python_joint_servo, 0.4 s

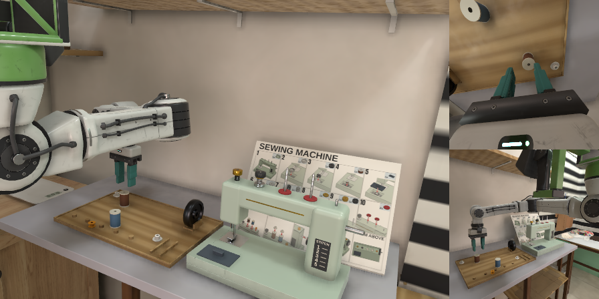R joints 1 90 -99 87 91 -82 79, 823 348 102, -1 -1 -100, -12 99 -1, 41. Torso joints 420. Base. Camera 126 -556 540, 78 57 -27, 60 -79 6
arm.servo_j([0.017, 1.572, -1.723, 1.526, 1.585, -1.426, 1.385])
arm.gripper.move(0.041)
torso.move(0.420)
base.move(0.000, 0.000, 0.000)

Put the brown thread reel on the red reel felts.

arm.servo_j([-0.008, 1.561, -1.723, 1.499, 1.573, -1.421, 1.384])
